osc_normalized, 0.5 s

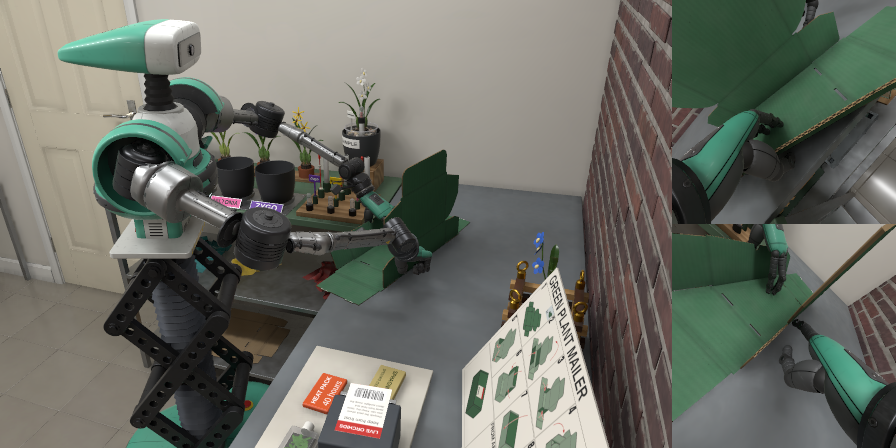R 586 -89 880, 3 2 -100, 44 90 3, 56, tips 33 78 95, 37 144 94, 4 154 102, -9 37 60, -22 37 55. L 534 180 865, 0 1 -100, -77 63 0, 59, tips 18 -36 122, 21 -105 124, 4 -116 123, -13 -107 122, -28 -104 102. Base. Camera 410 -1271 1650, 0 89 -45, 100 -2 -4

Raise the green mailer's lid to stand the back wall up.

[-0.148, -0.337, -0.124, -0.095, 0.050, -0.148, -0.16, 0.000, 0.000, 0.000, -0.078, -0.024, 0.039, 0.000, 0.000, 0.000, 0.000, 0.000, 0.000, 0.000, 0.000, 0.000, 0.000, 0.000, 0.000, 0.000, 0.000, 0.000, 0.06, -0.002, -0.022, -0.001, 0.006, -0.003, -0.001, 0.004, 0.012, 0.000, 0.000, 0.000, 0.000, 0.000, 0.000, 0.000, 0.000, 0.000, 0.000]
